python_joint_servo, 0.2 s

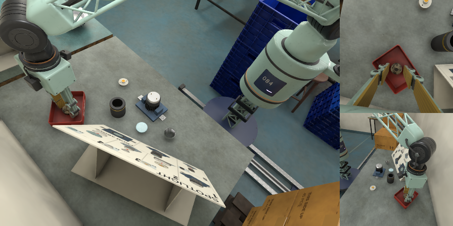R joints 29 70 49 0 61 -38, 959 -511 30, 0 0 -100, -16 99 0, 54. Torso joints 167. Base. Camera 1058 -59 678, -49 -23 -84, -66 73 19
arm.servo_j([0.503, 1.224, 0.847, -0.001, 1.071, -0.665])
arm.gripper.move(0.054)
torso.move(0.167)
base.move(0.000, 0.000, 0.000)

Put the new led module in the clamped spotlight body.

arm.servo_j([0.503, 1.208, 0.847, -0.001, 1.087, -0.674])
arm.gripper.move(0.057)
